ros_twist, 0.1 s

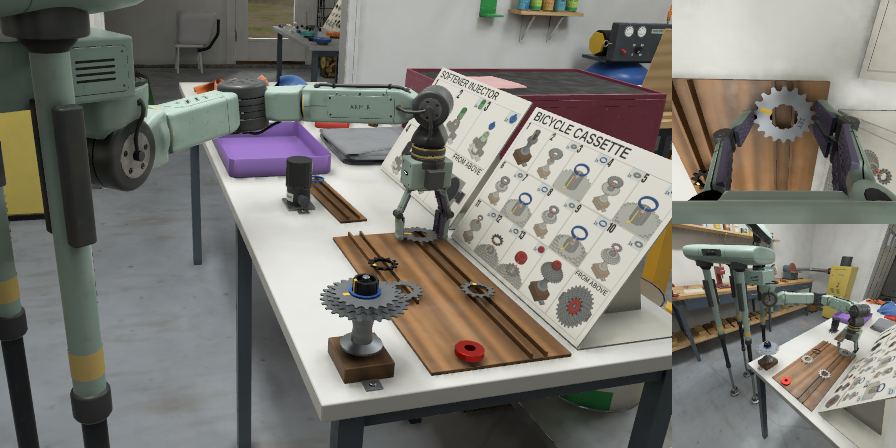R 770 -192 826, 0 0 -100, 88 -47 0, 74. Base. Camera -237 -908 1322, 68 63 -37, 70 -72 5

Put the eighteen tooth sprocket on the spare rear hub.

twist: {linear: {x: 0.000, y: 0.000, z: 0.030}, angular: {x: 0.00, y: 0.00, z: 0.00}}
gripper: {position: 0.066}
cmd_vel: {linear: {x: 0.000, y: 0.000}, angular: {z: 0.00}}
